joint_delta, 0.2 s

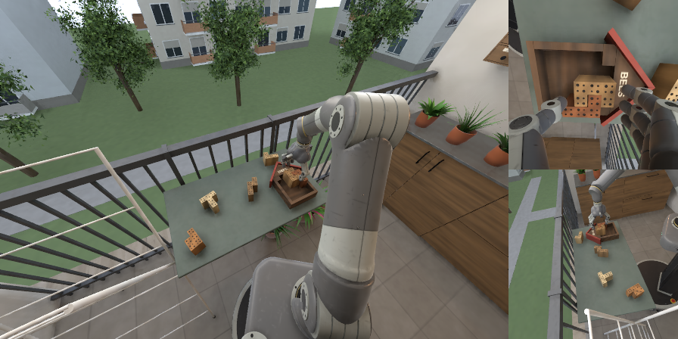R joints -2 34 3 97 -17 56 -45, 630 45 116, 0 1 -100, 81 58 1, 93, tips 0 -59 176, 30 57 178, 0 57 178, -30 66 178. Torso joints 780. Base. Camera 17 168 806, 64 10 -76, 16 -99 0

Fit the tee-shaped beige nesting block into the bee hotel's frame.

R473476511521485505498501t500499500i500500500m500500500r500492500 B500500500
